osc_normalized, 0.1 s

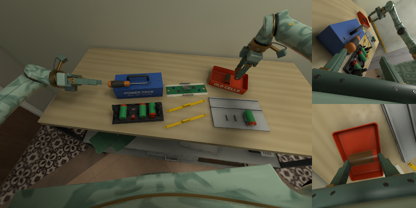R 570 -466 102, 0 1 -100, -88 47 0, 68. L 519 215 137, -1 -97 -24, -69 -17 70, 82. Base. Camera 143 -7 521, 54 -5 -84, -9 -100 0

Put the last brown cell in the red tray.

[0.007, -0.031, -0.002, -0.001, 0.003, -0.006, -0.05, 0.041, 0.023, 0.014, -0.061, -0.283, -0.053, -0.49, 0.000, 0.000, 0.000]
